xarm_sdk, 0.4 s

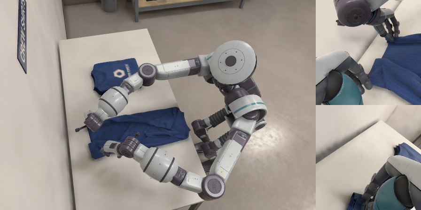R 977 -109 44, -1 -3 -100, 6 -100 2, 0, tips 22 50 152, 30 69 154, 6 68 153. L 875 165 123, 0 0 -100, -81 58 0, 40, tips 21 -28 153, 30 -88 155, 6 -88 155. Base. Camera 885 800 1509, -21 -53 -82, -96 29 6
right.set_servo_cartesian([976.5, -109.2, 44.5, 178.6, 0.4, 3.7])
right.set_gripper_position(0)
right.move_thumb(22.5, 50.1, 151.6)
right.move_index(29.9, 69.4, 154.2)
right.move_middle(6.4, 68.4, 152.8)
left.set_servo_cartesian([875.5, 164.7, 123.1, -179.9, -0.1, -125.7])
left.set_gripper_position(284)
left.move_thumb(21.3, -28.2, 153.2)
left.move_index(29.9, -88.3, 154.8)
left.move_middle(5.9, -88.5, 154.5)
base.move(0.0, 0.0, 0.0)

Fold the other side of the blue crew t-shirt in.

right.set_servo_cartesian([978.6, -101.4, 37.2, 179.9, 0.1, 3.7])
right.move_thumb(23.4, 66.2, 145.5)
right.move_index(29.3, 57.3, 149.8)
right.move_middle(6.5, 64.8, 151.1)
left.set_servo_cartesian([875.5, 164.3, 123.3, -179.8, -0.1, -125.7])
left.set_gripper_position(285)
left.move_thumb(21.4, -28.0, 153.2)
left.move_index(29.8, -87.6, 154.8)
left.move_middle(6.0, -87.7, 154.5)
